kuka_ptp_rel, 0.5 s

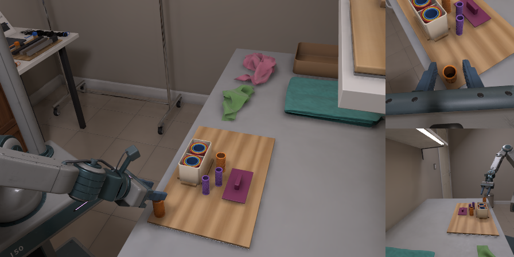R joints 49 44 77 142 -165 -5 -85, 373 241 107, 7 73 -68, 100 -9 1, 45. Torso joints 481. Camera 877 -156 761, -55 60 -59, 76 65 -4

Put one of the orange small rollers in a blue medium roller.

PTP_REL {A1 -4.06, A2 3.32, A3 -4.52, A4 0.31, A5 -0.09, A6 4.09, A7 -2.72}
